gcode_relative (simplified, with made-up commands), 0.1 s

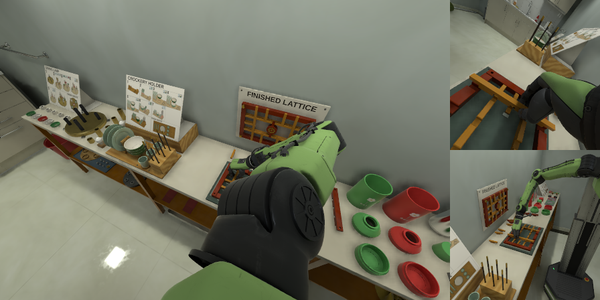R 239 -534 63, 6 4 -100, 100 2 6, 7, tips 15 35 124, 23 57 126, 6 56 125, -10 37 62. Base. Head -65 48. Camera 83 -72 807, 28 -61 -74, -91 -42 0

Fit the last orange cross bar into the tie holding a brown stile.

G91 G1 X-0.8 Y-0.7 Z-0.3 A0.0 B0.0 C0.0 S0.0
